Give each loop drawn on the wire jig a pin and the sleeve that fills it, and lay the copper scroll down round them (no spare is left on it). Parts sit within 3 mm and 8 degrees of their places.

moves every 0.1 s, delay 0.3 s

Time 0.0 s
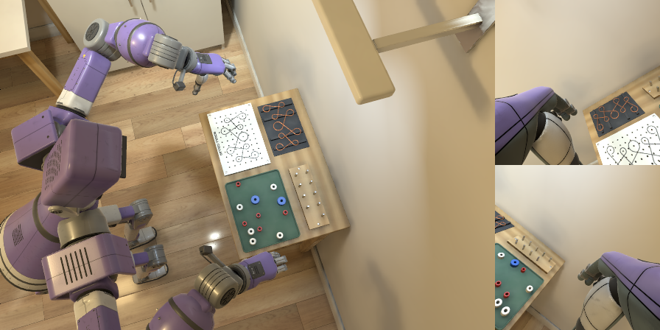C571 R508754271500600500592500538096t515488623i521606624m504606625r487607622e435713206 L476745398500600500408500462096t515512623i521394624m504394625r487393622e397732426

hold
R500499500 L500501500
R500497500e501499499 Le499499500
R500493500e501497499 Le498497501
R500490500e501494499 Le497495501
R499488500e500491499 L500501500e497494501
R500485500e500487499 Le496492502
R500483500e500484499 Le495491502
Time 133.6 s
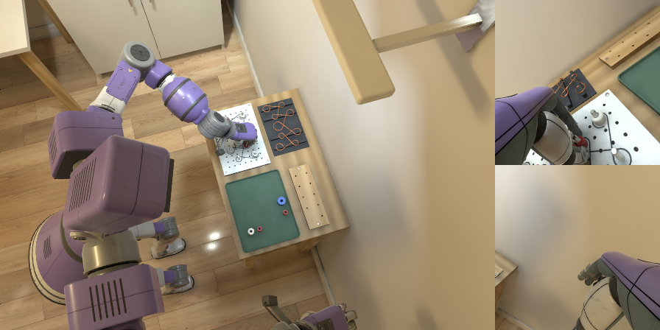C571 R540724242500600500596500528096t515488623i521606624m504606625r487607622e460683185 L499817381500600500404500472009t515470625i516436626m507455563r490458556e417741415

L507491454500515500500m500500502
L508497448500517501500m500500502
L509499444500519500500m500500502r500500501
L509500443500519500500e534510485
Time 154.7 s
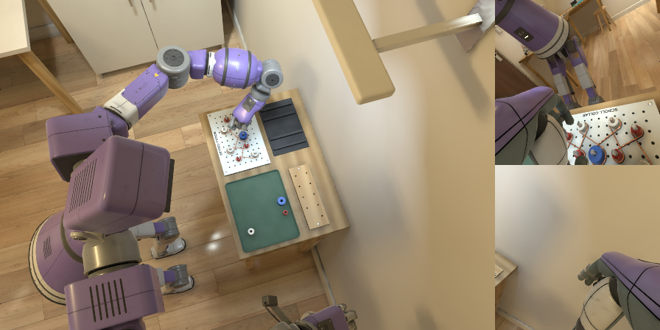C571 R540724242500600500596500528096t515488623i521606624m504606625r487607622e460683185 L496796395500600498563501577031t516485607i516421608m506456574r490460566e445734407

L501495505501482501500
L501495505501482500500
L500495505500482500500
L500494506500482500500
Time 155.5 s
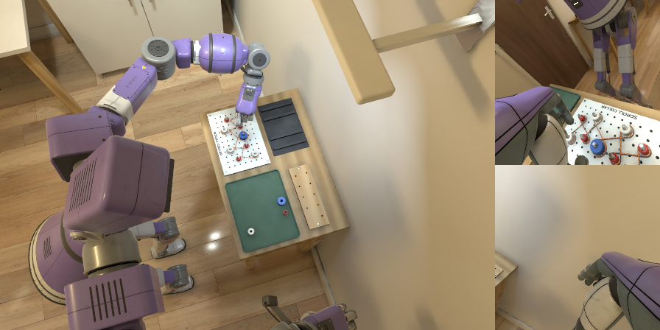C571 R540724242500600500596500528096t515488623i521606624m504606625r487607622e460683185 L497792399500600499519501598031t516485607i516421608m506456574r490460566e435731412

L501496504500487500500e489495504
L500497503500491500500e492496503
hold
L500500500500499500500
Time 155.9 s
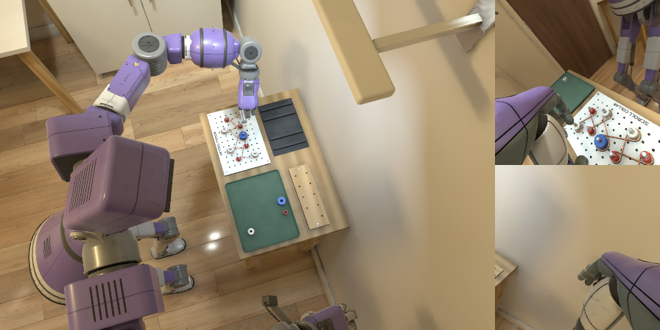C571 R540724242500600500596500528096t515488623i521606624m504606625r487607622e460683185 L498790401500600500494500600031t516485607i516421608m506456574r490460566e429730415

hold
hold
hold
hold
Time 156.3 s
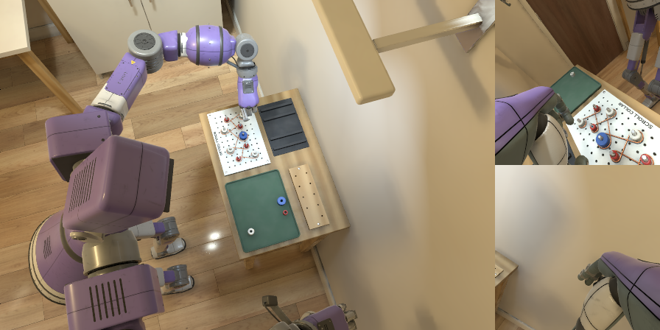C571 R540724242500600500596500528096t515488623i521606624m504606625r487607622e460683185 L498789402500600500488500599031t516485607i516421608m506456574r490460566e428729415

hold
hold
hold
hold
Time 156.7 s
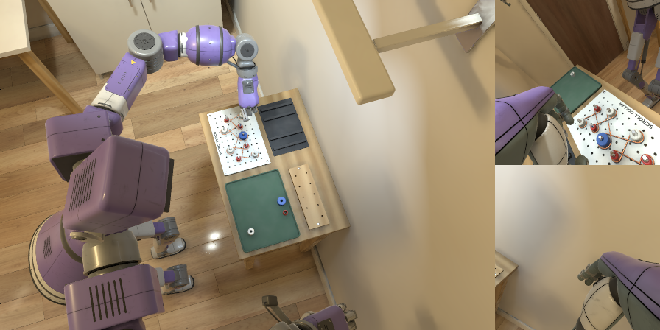C571 R540724242500600500596500528096t515488623i521606624m504606625r487607622e460683185 L498789402500600500488500599031t516485607i516421608m506456574r490460566e428729415

hold
hold
hold
hold
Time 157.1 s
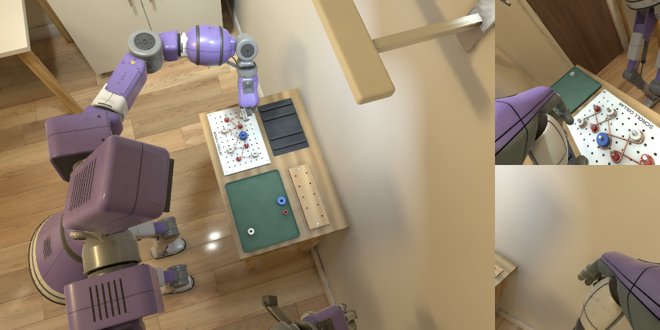C571 R540724242500600500596500528096t515488623i521606624m504606625r487607622e460683185 L498789402500600500488500599031t516485607i516421608m506456574r490460566e428729415

done
